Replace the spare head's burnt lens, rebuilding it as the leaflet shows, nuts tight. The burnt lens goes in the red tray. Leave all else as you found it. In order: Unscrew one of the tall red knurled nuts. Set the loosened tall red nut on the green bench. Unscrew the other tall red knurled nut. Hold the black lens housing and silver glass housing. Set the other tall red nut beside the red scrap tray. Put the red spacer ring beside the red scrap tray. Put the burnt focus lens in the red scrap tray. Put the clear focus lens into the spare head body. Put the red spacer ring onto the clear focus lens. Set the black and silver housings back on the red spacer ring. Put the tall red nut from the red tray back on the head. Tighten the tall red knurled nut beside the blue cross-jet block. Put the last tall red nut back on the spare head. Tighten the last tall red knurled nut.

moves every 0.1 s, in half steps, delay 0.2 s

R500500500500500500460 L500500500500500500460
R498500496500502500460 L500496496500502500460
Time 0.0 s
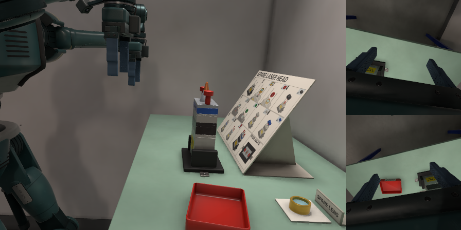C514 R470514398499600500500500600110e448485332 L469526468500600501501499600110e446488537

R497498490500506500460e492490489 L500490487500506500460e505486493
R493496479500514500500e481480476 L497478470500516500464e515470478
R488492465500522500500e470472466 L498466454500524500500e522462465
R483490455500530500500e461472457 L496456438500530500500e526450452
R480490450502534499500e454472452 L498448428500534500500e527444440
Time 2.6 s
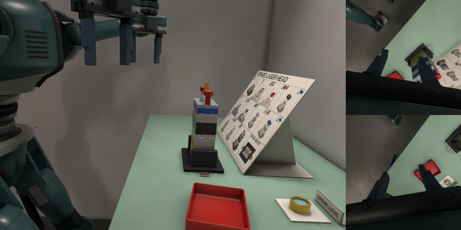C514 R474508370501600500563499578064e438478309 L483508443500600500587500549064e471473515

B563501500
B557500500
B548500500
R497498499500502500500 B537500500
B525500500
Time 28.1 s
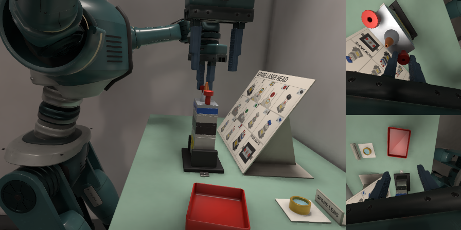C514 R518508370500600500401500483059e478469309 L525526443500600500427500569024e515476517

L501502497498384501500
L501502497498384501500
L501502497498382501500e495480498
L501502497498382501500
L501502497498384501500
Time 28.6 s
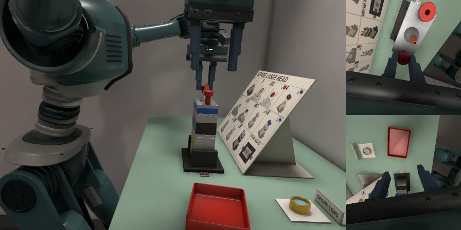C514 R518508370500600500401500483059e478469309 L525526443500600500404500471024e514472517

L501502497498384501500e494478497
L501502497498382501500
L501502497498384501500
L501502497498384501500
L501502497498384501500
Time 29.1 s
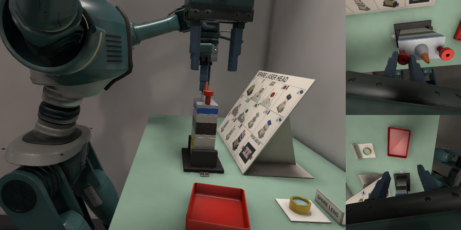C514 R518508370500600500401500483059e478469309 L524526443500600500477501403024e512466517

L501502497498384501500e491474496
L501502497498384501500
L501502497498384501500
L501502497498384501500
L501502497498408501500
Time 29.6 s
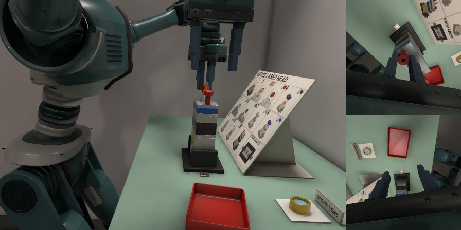C514 R518508370500600500401500483059e478469309 L524526443500600501573500431024e510460515

L502502499500452500500
hold
hold
L502502499500500500514
L501502497500500500510
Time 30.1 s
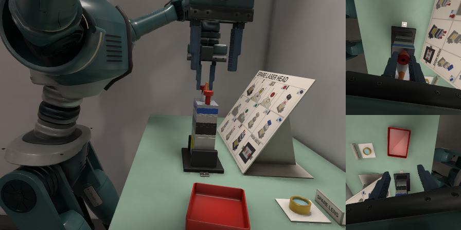C514 R518508370500600500401500483059e478469309 L525526443500600500599500487024e508456514

hold
hold
L501500502499508498500
L501500502499546498500
L500500500500590500500
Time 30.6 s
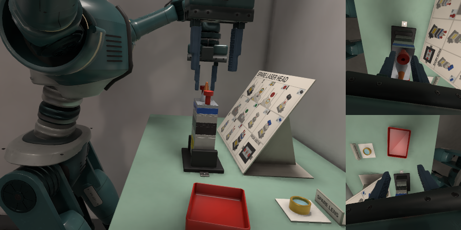C514 R518508370500600500401500483059e478469309 L525526443500600500599500487034e509456514

L498500501500612500500e507522505
L500500500502616499500
L500500500502618499500
L500500500502618499500
L500500500500616500500
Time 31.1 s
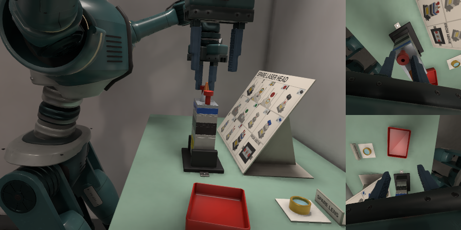C514 R518508370500600500401500483059e478469309 L525526443500600500565500424034e510461516

L500500500500616500500
L500500500499616498500
L500500500499616498500e505518502
L500500500502616499500
L500500500502616499500
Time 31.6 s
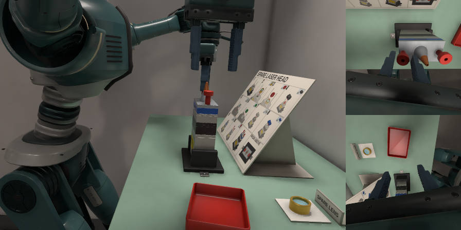C514 R518508370500600500401500483059e478469309 L525526443500600500467500406034e512468517

L500502500500616500500
L501500502500616500500e504516503
L500500500500616500500
L500500500500616500500
L500502500500616500500
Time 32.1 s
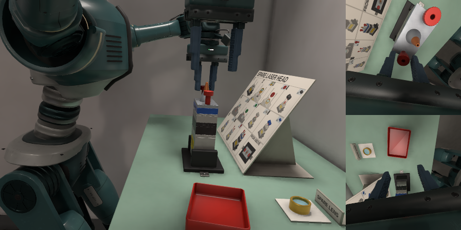C514 R518508370500600500401500483059e478469309 L525526443500600500402500481034e514472517

L500500500501618497500
L500500500501618497500e502508499
L499500498500618500500
L500500500500616500500
L500500500500608500500
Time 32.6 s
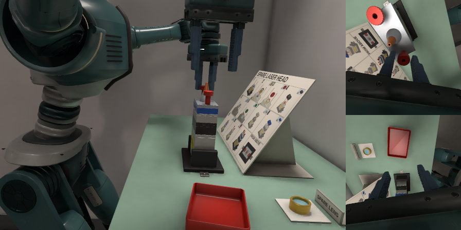C514 R518508370500600500401500483059e478469309 L525526443501600500434500575034e515477517

L500500500500570500500
L500500500500528500500
hold
hold
L500498500500498500481
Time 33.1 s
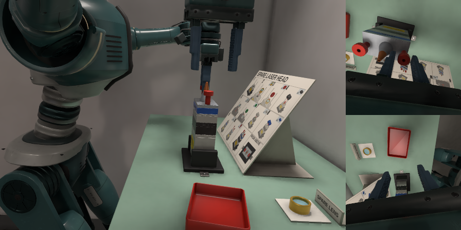C514 R518508370500600500401500483059e478469309 L525526443500600500502500600034e515480517

hold
L500500500
L499500498500500500500
hold
hold
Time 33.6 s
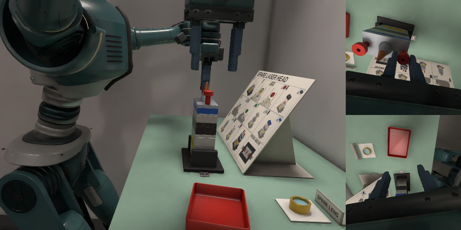C514 R518508370500600500401500483059e478469309 L525525443500600500501500600025e515479517

L499498498500492500500
L499496498500454500500
L499496498500412500500
L499496498500388500500e496482502
L499496498498382501500
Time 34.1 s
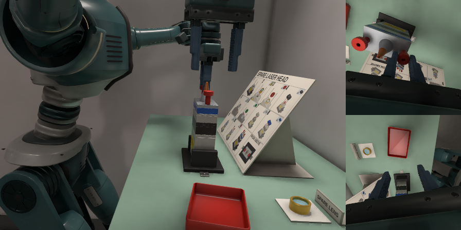C514 R518508370500600500401500483059e478469309 L525525443500600500480500598025e515479517

L499498498498382501500
L499498498498384501500e495476498
L499498498498384501500
L501498497498384501500
L501498497498382501500
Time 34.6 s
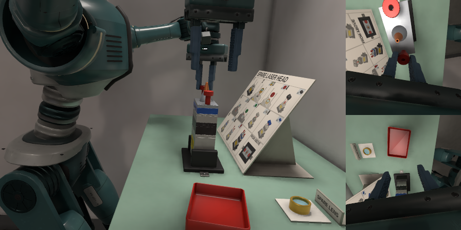C514 R518508370500600500401500483059e478469309 L525525443500600500406500533025e514475517

L501498497498382501500
L501498497498384501500
L501498497498384501500e493476499
L501498497498382501500
L501498497498384501500
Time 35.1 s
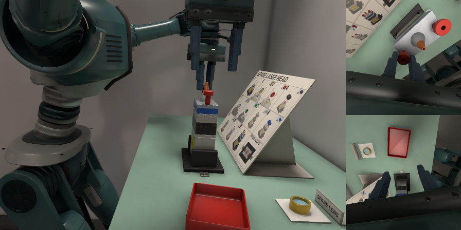C514 R518508370500600500401500483059e478469309 L524525443500600501424501435025e513470517

L501498497498382501500
L501498497498382501500e492474498
L501498497498382501500
L502498499498384501500
L502500499498384501500
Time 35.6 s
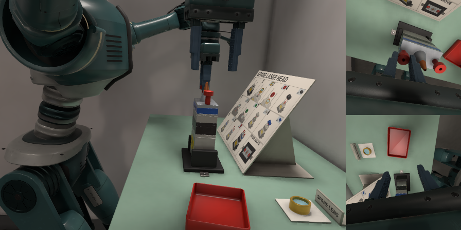C514 R518508370500600500401500483059e478469309 L524525443500600501519501402025e511464516

L502500499500384500500
L502500499500384500500e486468491
L502498499500392500500
L502494499499430498500
L502492499499472498500
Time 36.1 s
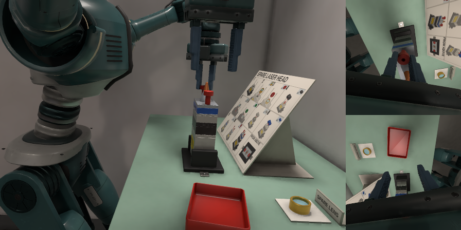C514 R518508370500600500401500483059e478469309 L525525443500600500594500466025e509458515

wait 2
L498500501
hold
L500498500
L500488500
L497476504500502500500
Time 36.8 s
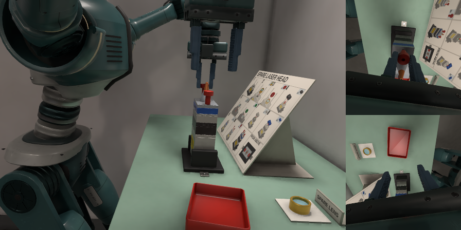C514 R518508370500600500401500483059e478469309 L525524443501600500599499487025e508455514

L487472527500510500500
R501500502500500500496 L474476553500522500500
R501500511 L461486575500530500500
R502502524 L456496587501536502500
R505502547 L458508586501538502500
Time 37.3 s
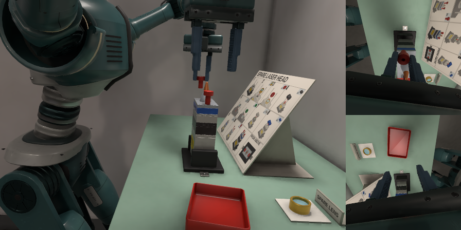C514 R518508370500600500401500483055e478469309 L521519450501600500597499477025e504454520

R507504569 L461516580503538501500
R511506587e556466554 L468530567502538499500
R511506596e560462565 L473544555502538499500
R511506601 L481560540501538502500
R512506603 L486574525501538502500
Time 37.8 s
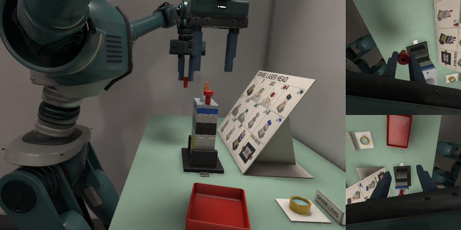C514 R520509386500600500401500483055e487464317 L511523470501600500584499446025e493461541

R512506603 L493588513500538500500
R511506601 L498598505499538498500e517542498
R509508593 L501602502500538500500e523540492
R508510578 L500600500502538499500e527544488
R505516547 L500598500501536497500e524548489
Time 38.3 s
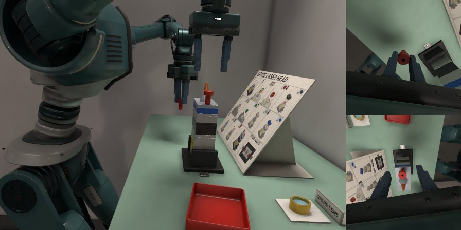C514 R523511412500600500401500483055e503457338 L509545475500600500560500420025e493472547

R504520520 L500592500499534498500e521542489
R502514504 L499576498500526500500
R500504500 L500556500500516500500
L500540500
L500528500499502498500
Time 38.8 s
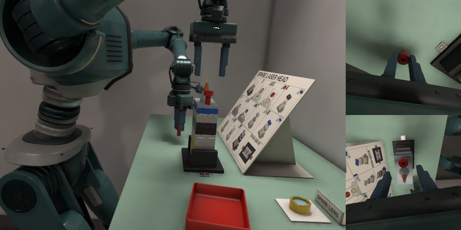C514 R524514421500600500401500483055e508457348 L509568475500600500535501406025e499483543

L500516500
hold
hold
hold
R502512499500500500480 L500506500500500500523
R502526499
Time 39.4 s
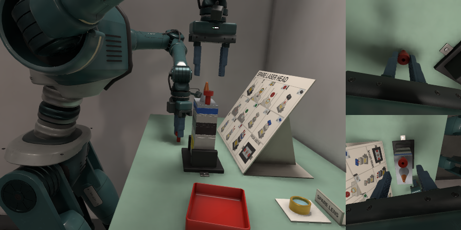C514 R524514421500600500401500483055e508457348 L509572475501600500534500406025e500486542

R503544496
R502556495
R501550497
R502536499500500500479
R500518500 L500490500
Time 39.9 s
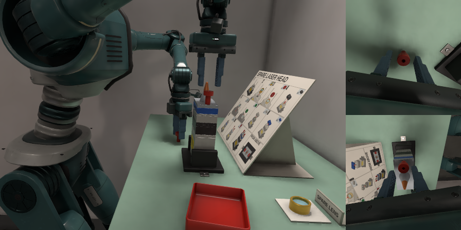C514 R525522420500600500401500483035e509461347 L509573475501600500533500406048e500487542

R500508500499494498500 L500478500
R502506499498456501500 L503460501
R502506499498412501500 L503444501
R502506499500388500500 L502434499e486460508
R502506499499384498500 L500434500
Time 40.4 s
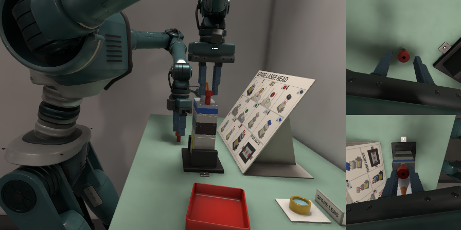C514 R524526420500600500404500472024e510463347 L509568475501600500534500406048e499485543

R504506500499384498500 L500450500
R504506500499384498500e504516500 L500470500499506503500
R504506500500384500500 L500488500501542502500
R503506501500384500500 L503496501500582500500
R504506503499384498500 L502500499500602500500e501496497
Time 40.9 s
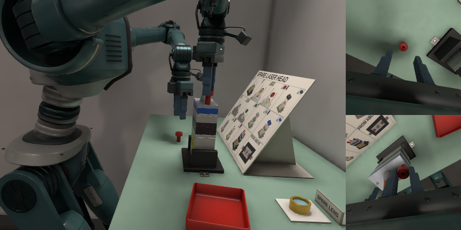C514 R524526420500600500472500404024e512468347 L508554475500600500532500405048e496477545

R504506503499384498500 L503502501502606499500
R504506503499384498500 L503500501502608499500
R504506503498384501500 L501502502500608500500e499498498
R504506503498384501500 L500500500500606500500
R502506504499384498500 L500500500500606500500
